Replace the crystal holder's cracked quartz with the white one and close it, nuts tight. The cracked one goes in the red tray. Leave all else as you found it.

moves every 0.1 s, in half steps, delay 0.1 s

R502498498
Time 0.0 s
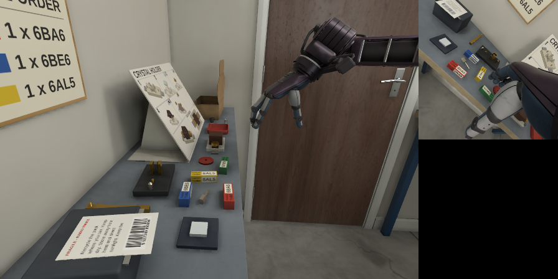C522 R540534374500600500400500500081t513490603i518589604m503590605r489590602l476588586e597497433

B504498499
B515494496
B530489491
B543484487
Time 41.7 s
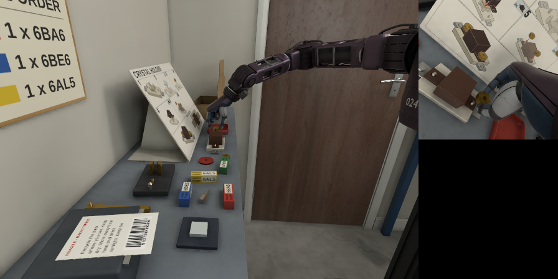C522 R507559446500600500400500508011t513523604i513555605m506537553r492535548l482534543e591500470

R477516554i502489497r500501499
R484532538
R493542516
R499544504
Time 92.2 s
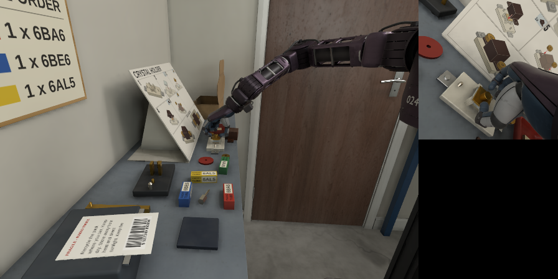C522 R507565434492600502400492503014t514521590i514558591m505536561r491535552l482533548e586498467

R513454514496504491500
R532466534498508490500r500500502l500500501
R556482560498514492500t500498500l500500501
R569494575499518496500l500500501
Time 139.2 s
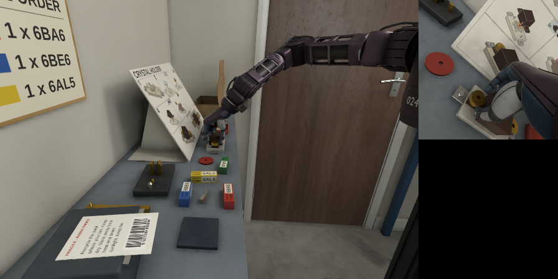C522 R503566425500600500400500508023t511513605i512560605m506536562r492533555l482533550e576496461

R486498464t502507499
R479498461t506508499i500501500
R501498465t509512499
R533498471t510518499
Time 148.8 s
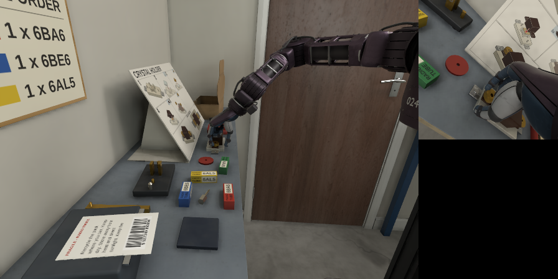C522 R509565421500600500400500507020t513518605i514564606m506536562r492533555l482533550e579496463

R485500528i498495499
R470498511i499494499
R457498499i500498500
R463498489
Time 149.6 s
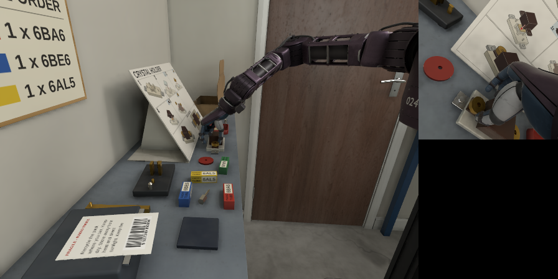C522 R502566423500600500400500508027t504510604i512561605m506536562r492533555l482533550e574496459

R519496463t513514500
R536496470t517519500e510496510
Rt512517498
R513500495t501502500
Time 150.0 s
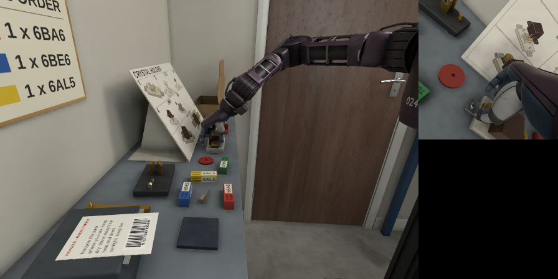C522 R505566417500600500400500508016t515520604i512561605m506536562r492533555l482533550e574496459

Rt496496501
Rt495494501
Rt497496501
hold
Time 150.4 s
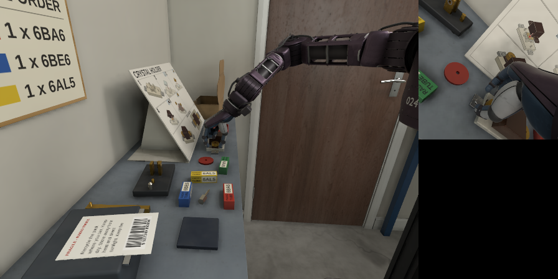C522 R506566417500600500400500508018t513519604i512561605m506536562r492533555l482533550e574496459

R502498510500492500500
R502498530500478500500
R504498538500458500500t500504499i501498500
R505498523500442500500t500510498i501492499m500500499r500501499l500500499
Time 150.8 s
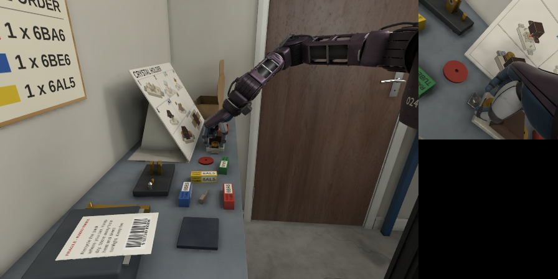C522 R506566421500600500400500499019t513517605i512561605m506536562r492533555l482533550e578495462

R501498506500446500500t500505500i500496500m499500500r500500501l500499500
R500496498500468502500t500503501i500497501r500500501
Rt500501500i500498500m500500501r500500501l500500501
R502498498500500500500t501512496i502488496m500500499r500501498l500501499
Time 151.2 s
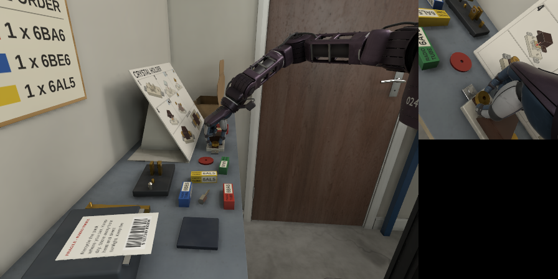C522 R506565423500600500404500471013t513521605i513557606m505536562r492533556l482532550e579493463

Rt502522492i503479492m500500497r500500497l501500498
Rt502524491i503478491l501500498
R502498498500502500500t502525491i503478491m500500497r500500498l501500498
Rm500500497r500500498l500500498
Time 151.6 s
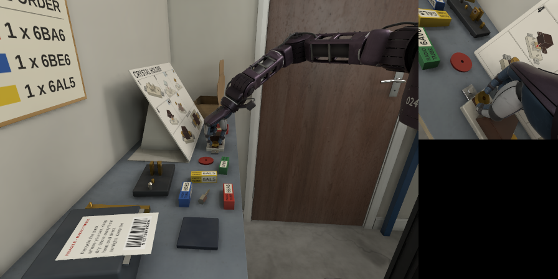C522 R506565422500600500404500471009t512523604i513553604m505536559r492533553l483533548e579493463

R502500500500516500500t504525490r500500498l500500498
R502500498500540500500m500500497r500500498l500500498
R501498496500564500500e488512492
R499498496500576500500t504524491i499477490m500500498r500500498l500500498
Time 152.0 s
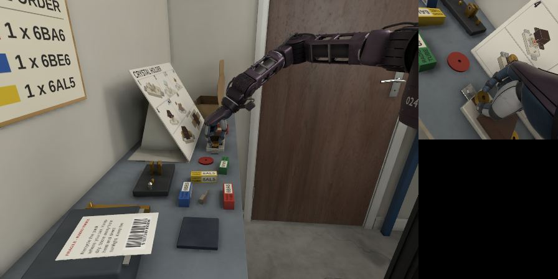C522 R506565423500600500401500488008t511525604i518554605m505536556r492533551l482533546e579495463

R499498496500576502500
R499498496502570502500t510524491m500501498r500501498l500501498
R500498498502554502500e473504477
R500498498502530500500t515525490
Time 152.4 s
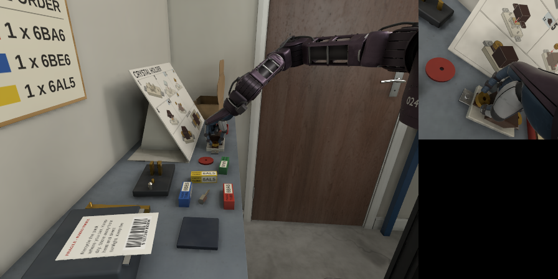C522 R506565422500600500406500534007t506525603i519552605m505537554r492534549l482534544e573497459

hold
R500498500500502500500t517525490r499501499l500501500
hold
Rt518526489
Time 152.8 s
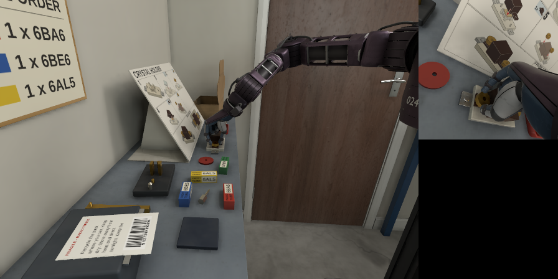C522 R506565423500600500409500541008t507524604i519552605m505537553r492535548l482535543e573497458

hold
hold
R499498496t509514496i498487495
Rt499500500i500499500
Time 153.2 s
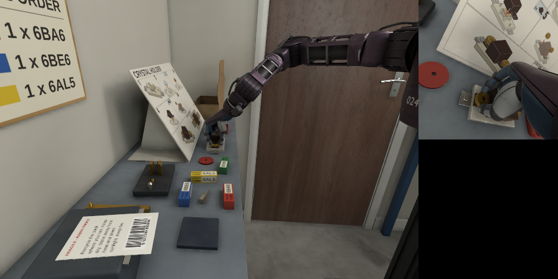C522 R506565423500600500409500541008t509524604i519552605m505537553r491535547l482535543e573497458

R499498496500500500500t499498500i500502500
R502500498500492500500t501500500i500501500
R502500498500460500500t502499500i501502500
R502500498500422500500t502498500i501503500
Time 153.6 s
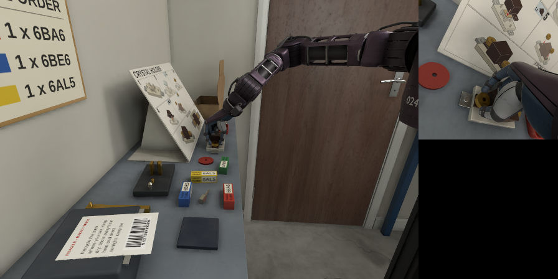C522 R506565422500600500407500538012t506521604i519554605m505537553r491535547l482535543e574497459

R502500500500402500500
R504500499500400500500t505504500i498501500m500499507r500499506l500498505
R500496500500430502500t505506500i493501500m500499509r500499508l500498507
hold
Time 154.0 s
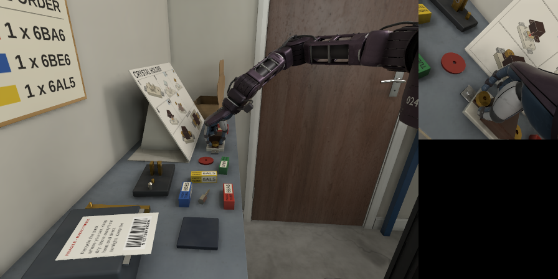C522 R506566422501600500402501478013t510521604i518557605m505536556r491534550l482534545e579494463

Rt502500500i496499500
Ri499497500e495486495
Rl501500500
R502498498500502500500i500496500
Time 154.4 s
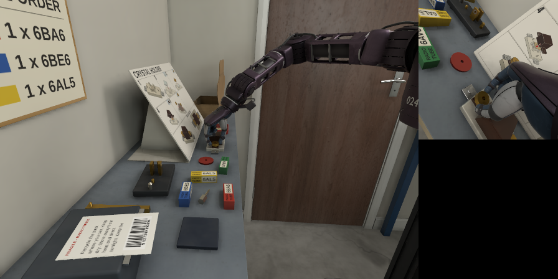C522 R506565423499600500404500471013t513521605i513556605m505536562r491534555l482533550e579492463

Ri500496500
R502500498500504500500i500499500
R502500498500524498500t500510498i501493498r500500499
R502500498500548498500t501520494i502483493m500500498r500500497l500500498
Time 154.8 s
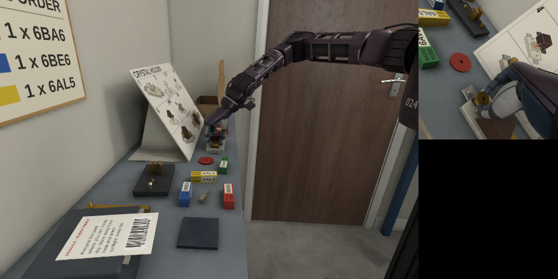C522 R506565423500600500404500473012t513521604i513554605m505536562r491534555l482533550e579493463

R502498498500568500500t503527490i504476489m500500497
R502498498500576502500
R502498498500574502500i504477490m500500497r500500498l501500498
R502498498500568502500t509526491r500500498
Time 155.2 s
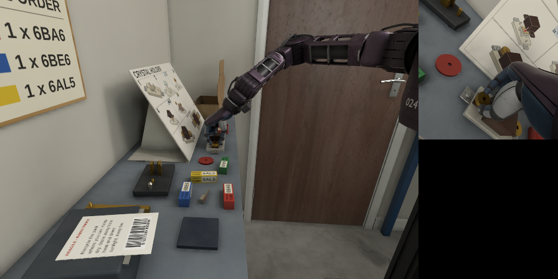C522 R506566422500600500401500517008t508524604i515552605m505536559r491534553l482533548e576496460

R502498498500546500500t511525491m500500497r500500498l501501498
R502498500500524500500t513525491r500500498l500500498
Rt516525490m500500497r500500498l500500498e492492493
hold
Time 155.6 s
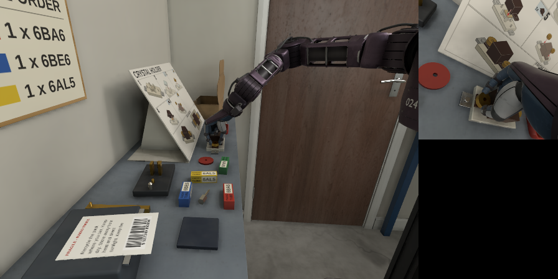C522 R506566422500600500409500542007t504525603i517552605m505536556r492534550l482533545e573497458

Rt517526490i501478490m500500498r500501498l500501498
hold
Rt518526490m500501499
Rt518527489i504479491m500501499r500501499l500501499
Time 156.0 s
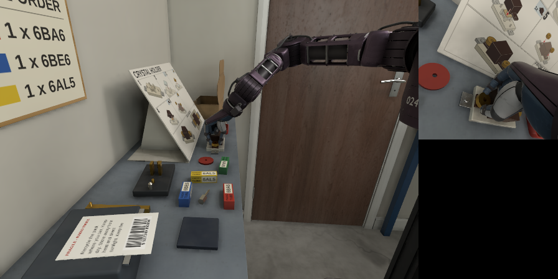C522 R506566422500600500409500542008t506523604i513552605m505536554r492535548l482534543e572496458

hold
R502498500502498500500t511517495i502487495
R502498498500494500500t500503499i500497499l500499500
R498498492500488500500t495498500i500502500m500499501r500499501
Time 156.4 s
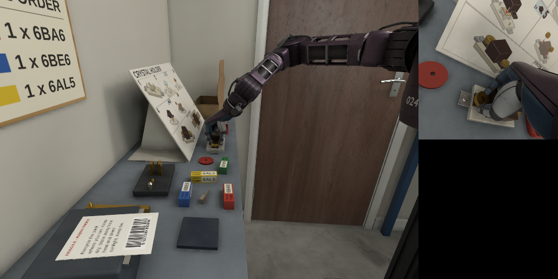C522 R506565424500600500409500541009t512524604i513552605m505537553r492536547l482535543e573496458

R498498492500486500500t495496500i500504500
R501498494500484500500t499492500i500507500m500500502l500500501
R502498498500486500500t503493500i500508500m500500502r500500503l501499504
R502498498500490500500t504496500i500505500m500500505r500499503
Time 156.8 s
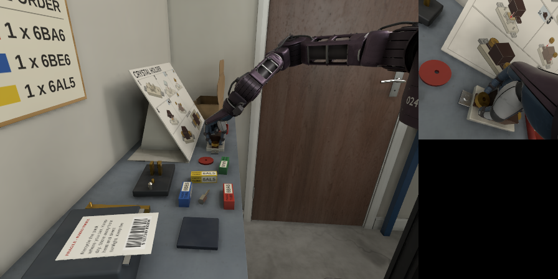C522 R506565422500600500405500532017t507518604i513558605m505537554r492535548l481534543e574496459

Rt504500500m500499506
Rt503502500m500500505r500498503
Rm500500504l500500501
Rr500500502l500500501
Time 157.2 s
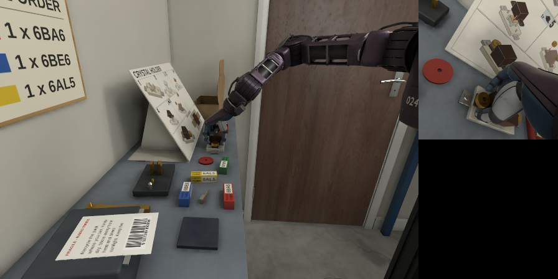C522 R506565422500600500404500529020t512516604i513562605m505536560r492533552l482533547e574496459

R502498500l500500501
R502484500500498500500r500501501l500500501
R502466498500496500500t500495500i500505500r500500501l500500501
R502448498500486502500t500483500i500517500r500500501l500500501
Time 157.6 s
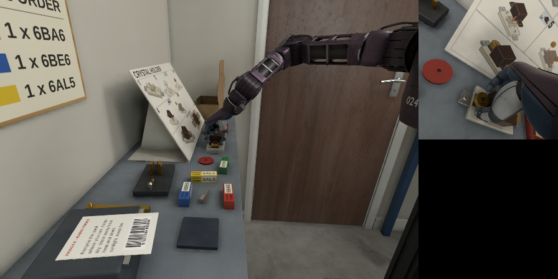C522 R506563423500600500404500528021t512516604i513563605m505536562r492533554l482533548e575495460

R504440499500474500500t500481500i500518500r500500501l500500501
R509442504500470500500i500513500l500500501
R519448510500474500500
R528462517500484500500
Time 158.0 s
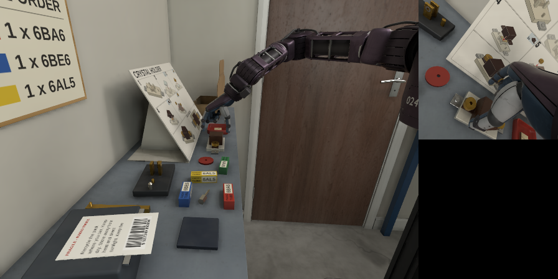C522 R507552424500600500401500512048t512498604i513581605m505536562r492533555l482533549e581490464

R533470522
R536476525
R538478525
R538480525
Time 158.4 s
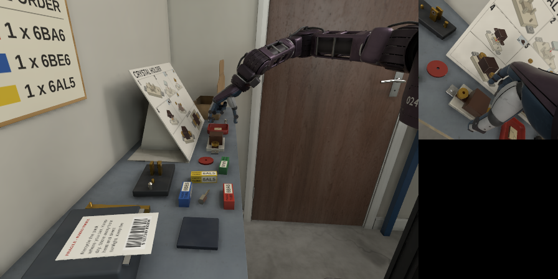C522 R514547428500600500400500509049t512497604i513581605m505536562r492533555l482533549e589489469

R538480525
R538480525
R538480525
R534482523
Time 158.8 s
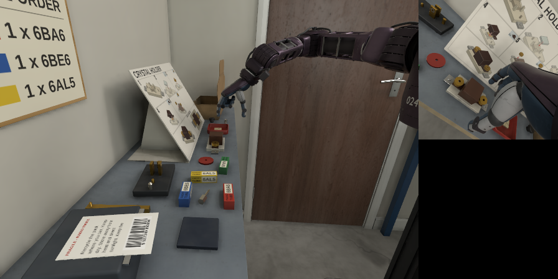C522 R521543434500600500400500509049t512497604i513581605m505536562r492533555l482533549e598490473

R528484518
R517490511
R509496502
R502498500
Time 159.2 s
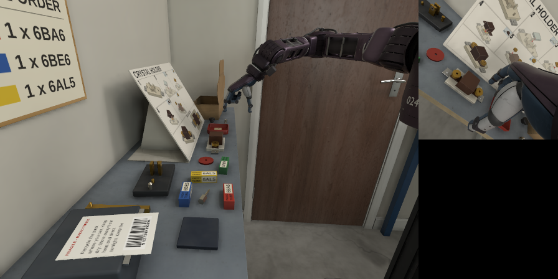C522 R525541436500600500400500509049t512497604i513581605m505536562r492533555l482533549e603490474

hold
hold
hold
hold
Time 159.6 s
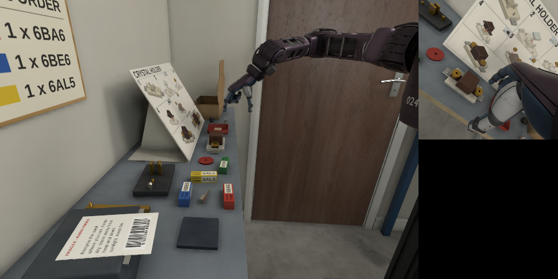C522 R525541437500600500400500509049t512497604i513581605m505536562r492533555l482533549e603490474

hold
hold
hold
hold
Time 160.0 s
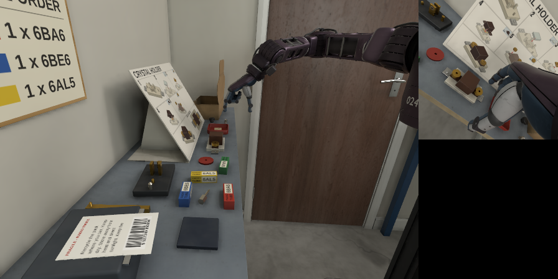C522 R525541437500600500400500509049t512497604i513581605m505536562r492533555l482533549e603490474

done
